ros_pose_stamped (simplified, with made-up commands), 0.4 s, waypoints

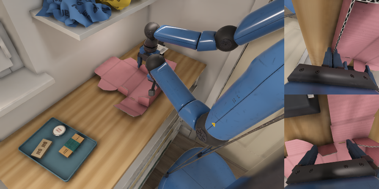R 600 -36 40, 1 0 -100, -97 -23 -1, 93. L 458 16 44, 9 -43 -90, 97 24 -2, 7. Base. Camera 93 560 674, 45 -51 -73, -70 -71 6
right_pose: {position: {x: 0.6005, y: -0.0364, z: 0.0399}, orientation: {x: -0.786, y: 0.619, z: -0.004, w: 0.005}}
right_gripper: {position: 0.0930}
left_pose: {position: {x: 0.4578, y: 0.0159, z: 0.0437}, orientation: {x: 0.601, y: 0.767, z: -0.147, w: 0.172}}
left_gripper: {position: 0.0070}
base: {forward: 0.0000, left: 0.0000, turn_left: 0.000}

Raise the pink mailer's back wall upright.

right_pose: {position: {x: 0.5686, y: -0.0445, z: 0.0638}, orientation: {x: -0.786, y: 0.618, z: 0.010, w: -0.009}}
right_gripper: {position: 0.0725}
left_pose: {position: {x: 0.4588, y: 0.0159, z: 0.0406}, orientation: {x: 0.601, y: 0.767, z: -0.146, w: 0.173}}
left_gripper: {position: 0.0004}
base: {forward: -0.0001, left: -0.0001, turn_left: -0.001}
